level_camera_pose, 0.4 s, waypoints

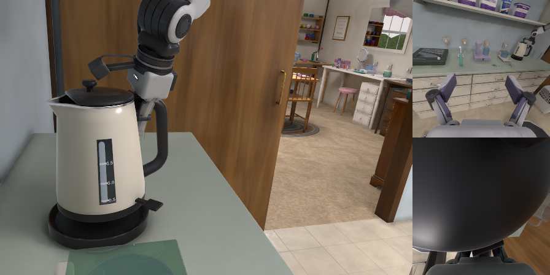R -119 196 592, -24 94 23, -56 -33 76, 1. L 757 64 -70, -99 11 -1, -2 -10 99, 96. Camera 370, 3 33 94, 100 -9 0
R470549398476594523444467576001 L689516233401511499498490599096

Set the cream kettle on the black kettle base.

R471555397472594519445468577000 L690516233401510499498490599096
